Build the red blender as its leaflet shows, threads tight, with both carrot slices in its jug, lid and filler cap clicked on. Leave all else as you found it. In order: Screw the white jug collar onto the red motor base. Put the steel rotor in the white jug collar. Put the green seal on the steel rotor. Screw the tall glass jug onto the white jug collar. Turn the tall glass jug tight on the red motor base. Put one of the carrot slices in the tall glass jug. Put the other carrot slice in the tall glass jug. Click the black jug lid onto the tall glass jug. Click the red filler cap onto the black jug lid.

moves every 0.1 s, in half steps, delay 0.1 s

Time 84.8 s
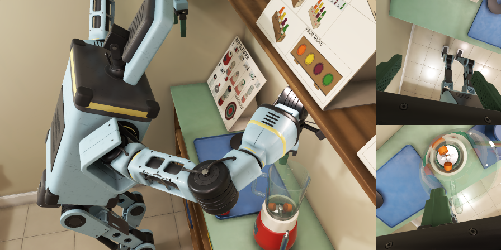C541 R565693436500600499479499402000e514658382 L490661581500600499527499404110e417619605

R468524599502502500500
R474532599e527488549
R480542596
R486546594
R492554592500502502500
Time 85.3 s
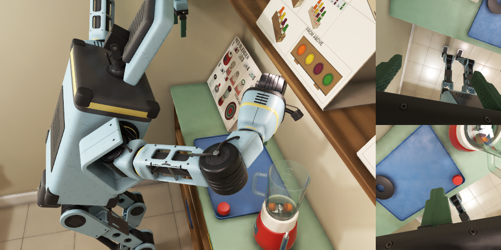C541 R557701462500600499478499402000e521656396 L490661581500600499527499404110e417619605

R496560588
R498564584502502500500
R498566582
R500568580
R504570580e522526574
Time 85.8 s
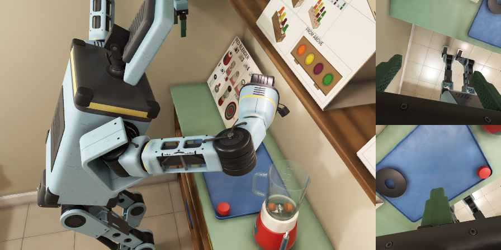C541 R556718485500600500477499403000e529662415 L490661581500600499527500404110e417619605

R506572578500502498500e516524574
R506574576
R506576574
R506574574502502500500
R506578572
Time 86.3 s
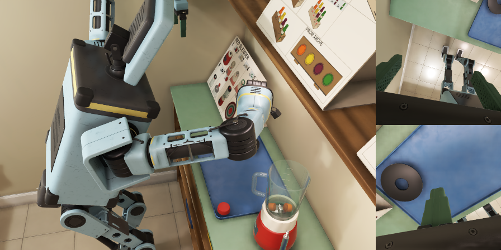C541 R557736504500600499476499403000e533669432 L490661581500600499527499404110e417620605

R508578572
R508578570
R509578566
R509568558500500498500
R507556546
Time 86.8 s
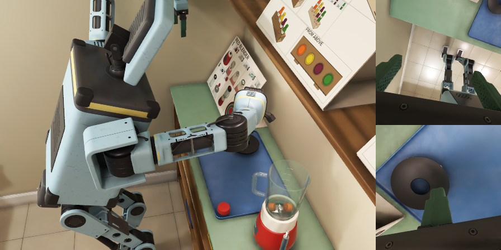C541 R558759525499600500475499403000e529687458 L490661581500600499527500404110e417619605

R505538530
R504524516
R502510508
R502504502
hold
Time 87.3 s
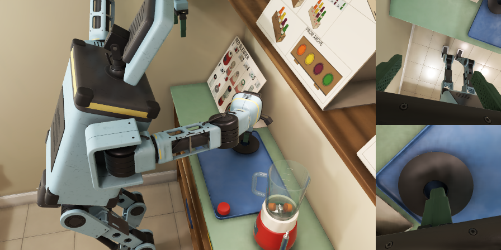C541 R559767531500600500475500403000e526692464 L490661581500600499527499404110e417619605

hold
R498506504
R496512508
R496524508
R500530504
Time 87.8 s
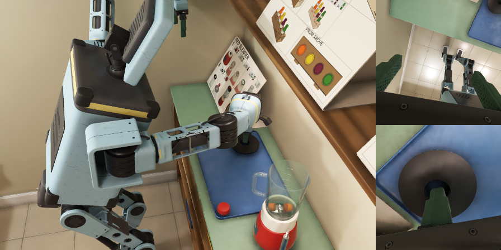C541 R558770533500600500475500403000e525693466 L490661581500600499527499404110e417619605

R500528500
R500518500500500500526
R500508500
R500504500
hold
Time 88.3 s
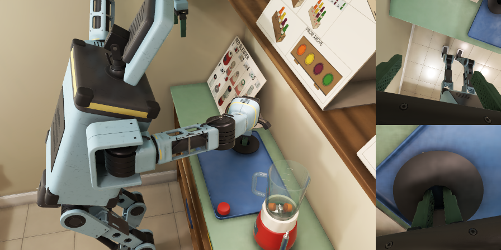C541 R558774533500600500475500403017e524696467 L490661581500600499527499404110e417620605

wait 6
R500488500
R500468498
R498436492
R494414482
R493400468500498500500
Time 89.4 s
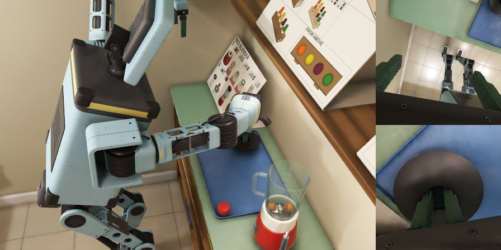C541 R558765532500600500475500403018e527688462 L490661581500600499527499404110e417620605

R489398458500496500500
R487402450500496500500e515426432
R485404444500496502500
R485406440500496502500
R483410436500494502500
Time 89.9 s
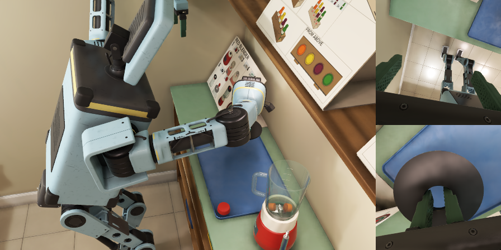C541 R555740520501600500478500403018e531673447 L490661581500600499527499404110e417619605

R484410430
R484412428500496500500
R482418424500494500500
R482422420498494502500
R484426416498496502500
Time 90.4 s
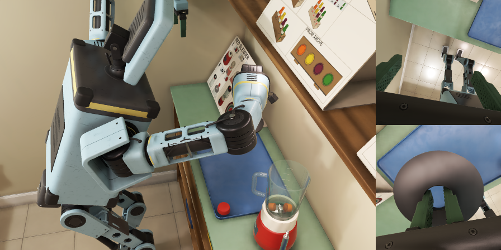C541 R551715499501600501483501401018e529658422 L490661581500600499527499404110e417619605

R486430414500496502500
R488436408500496502500
R494444402498494502500
R502454396e466492419
R512466394500496500500e464498421
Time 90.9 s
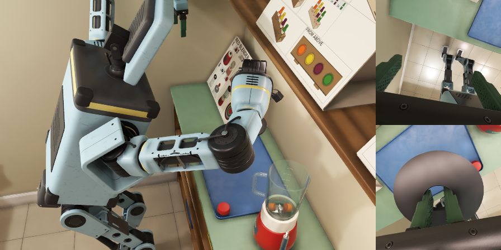C541 R548697475500600500487500401018e522653400 L490661581500600499527499404110e417619605

R524476393500496500500
R534486395498494500500
R542494397498496502500
R550496399500496502500
R552498399500498500500
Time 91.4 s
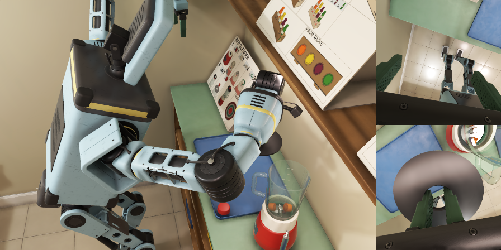C541 R557693446500600500491500400018e514658383 L490661581500600499527499404110e417619605

R552500403e483512472
R544500413e486506480
R534498429e488506484
R523500450e492504490
R513500468498500500500
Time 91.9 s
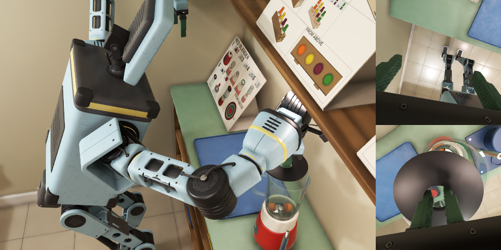C541 R569692423500600501492501400018e511661377 L490661581500600499527499404110e417620605

R506498486
hold
hold
R500500500
hold
R500500500
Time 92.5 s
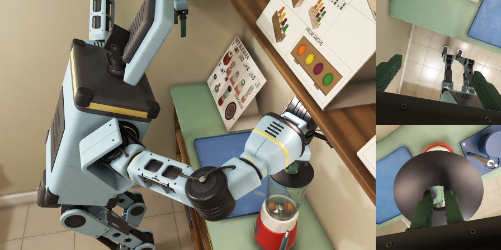C541 R570692421500600500492500400018e510661377 L490661581500600499527499404110e417620605

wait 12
R500506500
R500514500
R500520500
R500520500
R500516500
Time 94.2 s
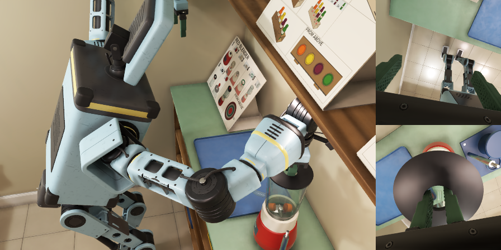C541 R570696421500600500492500400018e510662376 L490661581500600499527499404110e417620605

R500510498500500498500
R500506498
hold
hold
R502510500
R502516500
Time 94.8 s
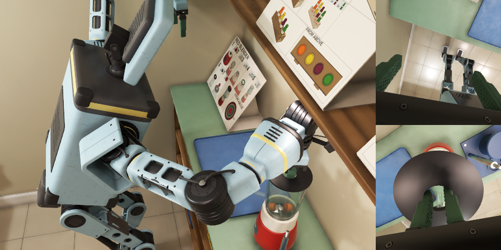C541 R570697421501600500492500400018e510663376 L490661581500600499527499404110e417619605

R500520500
R500522498
R502512498
R500502500
R500498500
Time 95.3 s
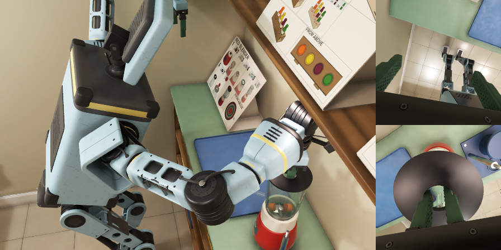C541 R570697421500600500492500400019e510663376 L490661581500600499527499404110e417620605

R500494500
hold
hold
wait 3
R500492500500500500491
R500492500500500500491
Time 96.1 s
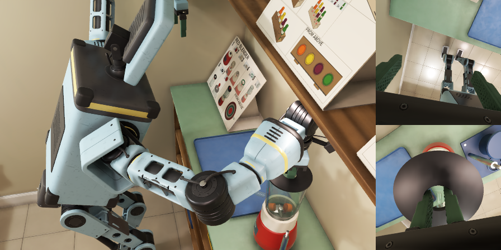C541 R570697421500600500492500400013e510663376 L490661581500600499527499404110e417620605

R500496500500500500494
hold
hold
hold
R500492500
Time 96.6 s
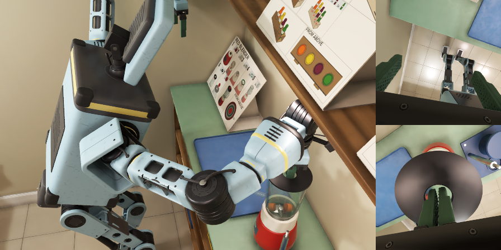C541 R570696421500600500492500400004e510663376 L490661581500600499527499404110e417620605

R500476500
R494472504
R482486508
R464496519500504500500
R441500531500512500500
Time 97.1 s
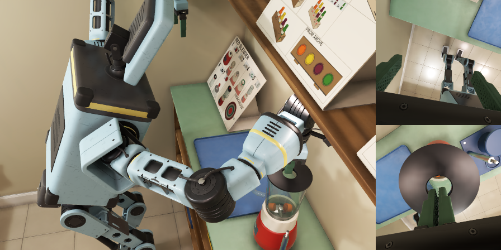C541 R566692423500600500491500400004e509662376 L490661581500600499527499404110e417620605

R425500538500518500500e478496480
R417500542500522500500
R421506542502524500540
R433520541502522502540
R443536539500522502540
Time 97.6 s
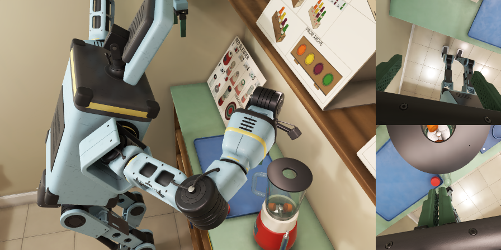C541 R546694433501600500472500404018e505662371 L490661581500600499527499404110e417619605

R449558545500524502540
R455574547500526500536
R463584545500526498500e512510508
R471588541496526492500
R479592534492522486500
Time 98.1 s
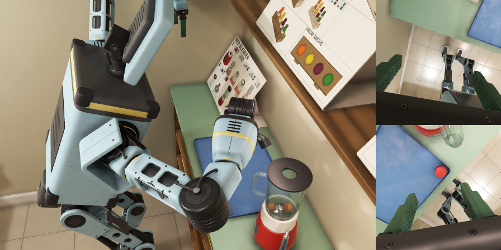C541 R535714445504600497450499414068e508664373 L490661581500600499527499404110e417620605

R481594526488516482500
R484596520488508480500
R484598514486502480500e535520533
R484598506486500480500e537522541
R486598500486500480500e535532541 Le502500500
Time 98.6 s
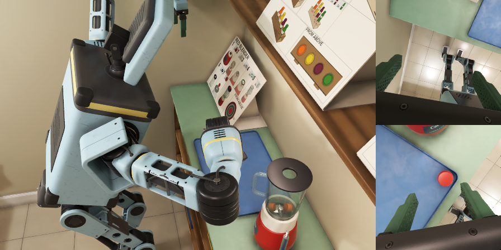C541 R530740449522596484443499418068e517670382 L490661581500600499527499404110e417619605

R486598496486500480500e537542543
R488588494488500482500e531548539
R490574494492498488500e521544530
R494556494496498492500
R496536494498500496500
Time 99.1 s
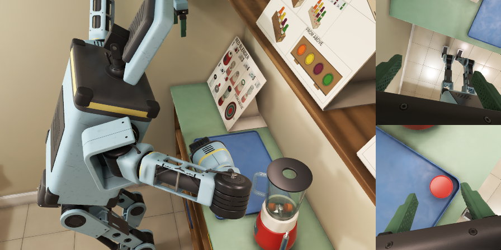C541 R527762448535591476444500417068e524681391 L490661581500600499527499404110e417619605

R498518496e500520500
R500508500e498514496
R500502500
hold
hold
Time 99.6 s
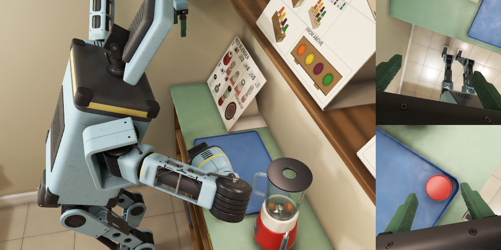C541 R527765447535590476443500418068e524684391 L490661581500600499527499404110e417619605

R506504498
R510510494
R512520492
R510524492500500502500e494520490
R508520494e494522492
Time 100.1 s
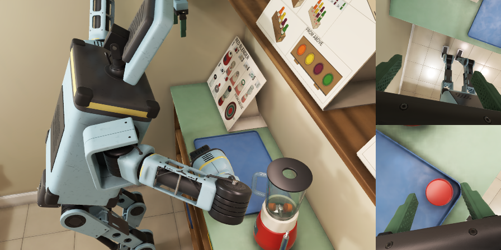C541 R529769446535591476443500418068e523687390 L490661581500600499527499404110e417619605

R506514496500500500460e494518492
R504508498500500500460e496512494
R500504500500500500460
R500502500500500500460
R500502500500500500490
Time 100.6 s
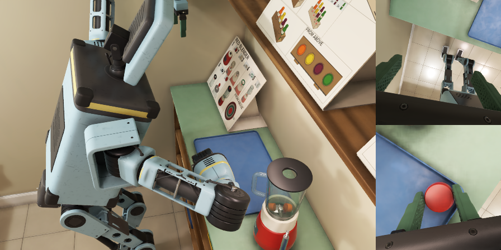C541 R530771446535591476443500418044e523690389 L490661581500600499527499404110e417620605

R500502500500500500490
R500502500500500500490
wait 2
R500488500
R502472500500498500500
R510450504498494502500
R518434508496490502500e500456498
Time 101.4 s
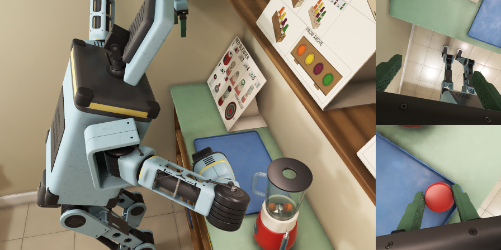C541 R531767446535591476444499417044e522687388 L490661581500600499527499404110e417620605

R528418511494482504500
R534408511490476506500
R534402509488474508500
R532400505490472508500e488440496
R528400501490472508500
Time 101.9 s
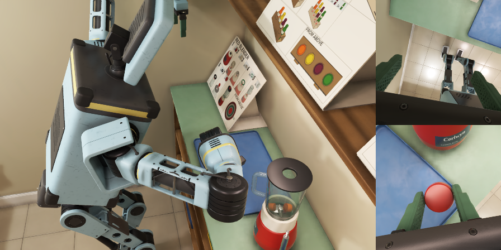C541 R538745448535591476460491409044e521675387 L490661581500600499527499404110e417620605

R526400499490474506500
R522400494496472504500
R520400492502470504500
R518400488506468502500
R518402486508470498500e459478461
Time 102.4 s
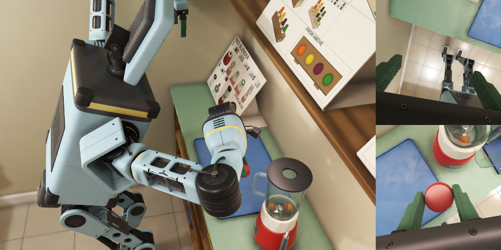C541 R545715447536592483489486402044e512662379 L490661581500600499527499404110e417620605

R518404480508470498500e457482459
R519404474510472498500
R521416464510478496500
R525430459512486494500
R533452455510494496500
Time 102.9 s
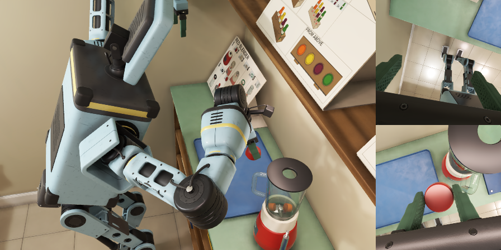C541 R550690440540591501513495401044e502661368 L490661581500600499527499404110e417619605

R541470453508498498500
R553490447
R563504443
R563512447
R555512457e498504498
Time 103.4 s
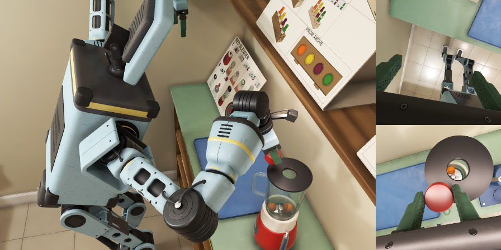C541 R564685426541591506515500401044e499666365 L490661581500600499527499404110e417619605

R541508471
R524502485
R510502492
hold
R500500500
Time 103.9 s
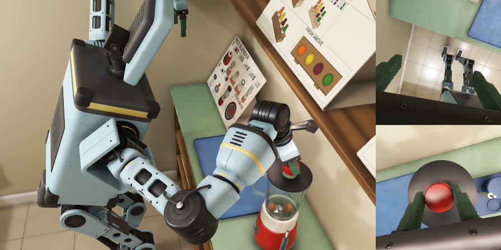C541 R572687421542591506515500401044e499666365 L490661581500600499527499404110e417619605

hold
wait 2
R500506500
R500512500
R500518500
R500518500
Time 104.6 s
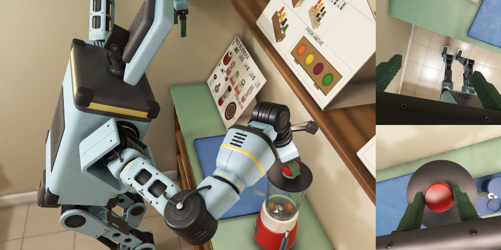C541 R571689421541591506515500401044e499667364 L490661581500600499527499404110e417619605

R500514500
R500510500
hold
hold
R500508500500500500500
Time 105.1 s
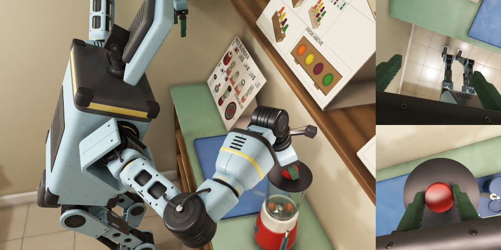C541 R571691421542591506515500401044e499668364 L490661581500600499527499404110e417619605

R500512500
R500516500
R502518500
R500510500
R500502500
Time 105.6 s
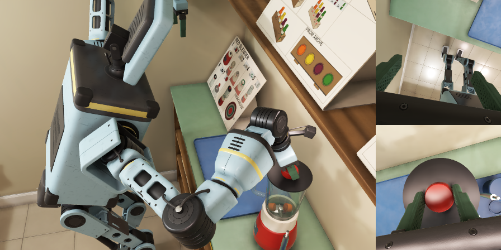C541 R571691421543590506515500401044e498668364 L489661581500600499527499404110e417619605

R500498502
R500496502
hold
hold
hold
R500500500
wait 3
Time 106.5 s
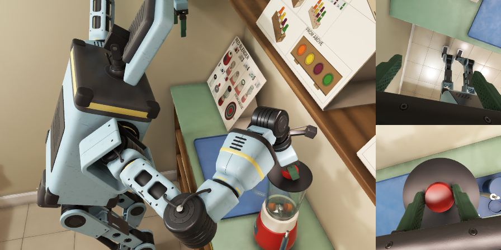C541 R572691421542591506515500401044e499668364 L490661581500600499527499404110e417619605

R500500500500500500522
hold
hold
hold
R496498500500500500540
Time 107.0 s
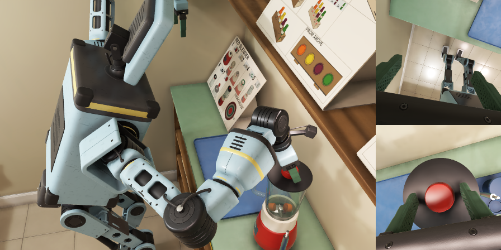C541 R572691421542591506515500401066e499668364 L490661581500600499527499404110e417619605

R488490496500500500540
R474484487500500500530
R454480479
R437478471
R423480464
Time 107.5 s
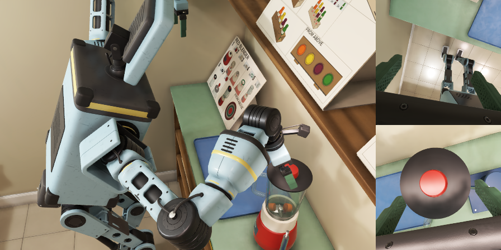C541 R562687416542591506515500401110e493670360 L490661581500600499527499404110e417620605

R417484462
R417488460
R423492464
R435496469
R450498477
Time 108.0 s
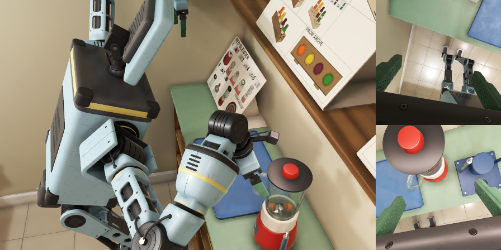C541 R542684406542590506515500401110e480678352 L490661581500600499527499404110e417620605

R466500485
R480500492
hold
hold
hold
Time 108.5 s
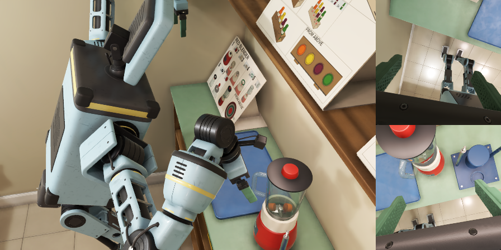C541 R536684404542591506515500401110e476680351 L490661581500600499527499404110e417620605

hold
hold
hold
hold
hold
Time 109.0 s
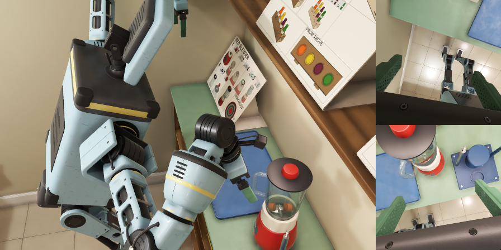C541 R537684404542591506515500401110e477680351 L490661581500600499527499404110e417619605

hold
